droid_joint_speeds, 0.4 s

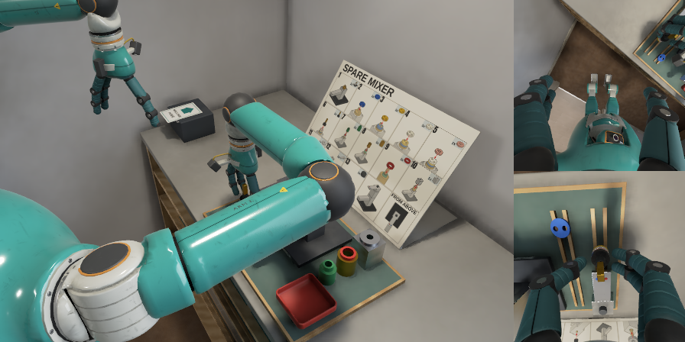R joints 110 65 -74 100 95 -89 3, 529 -179 58, 0 0 -100, 54 84 0, 36, tips 0 -27 146, 12 26 146, -12 26 146. L joints 150 55 -84 96 -55 96 -15, 436 49 281, 0 0 -100, 0 -100 0, 126, tips 0 75 145, 12 -74 147, -12 -74 147. Torso joints 369. Base. Camera -107 -548 714, 69 37 -62, 45 -89 -3

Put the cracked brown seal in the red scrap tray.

[0.23, 0.10, 0.05, -0.05, 0.21, -0.21, -0.08, 0.71, 0.000, 0.000, 0.000, 0.000, 0.000, 0.000, 0.000, 0.003, 0.000, 0.00, 0.00, 0.00, 0.00, 0.00, 0.00, 0.00, 0.00, 0.000, 0.000, 0.000, 0.000, 0.000, 0.000, 0.000, 0.000, 0.000, 0.000, 0.000, 0.000, 0.000]
